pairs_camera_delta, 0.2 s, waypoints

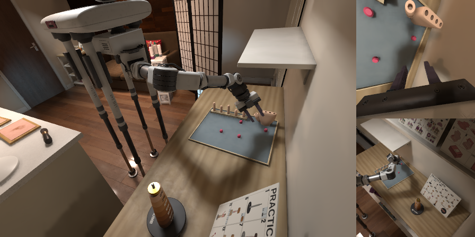R 402 -9 834, 60 78 19, 79 -54 -28, 44. Base. Camera 680, -14 -79 -60

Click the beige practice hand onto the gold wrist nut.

position x=+10 y=-5 z=+7 rotation rx=-4.0 ry=-3.7 rz=-1.7 | base forward=+0 left=+0 turn_left=+0.0
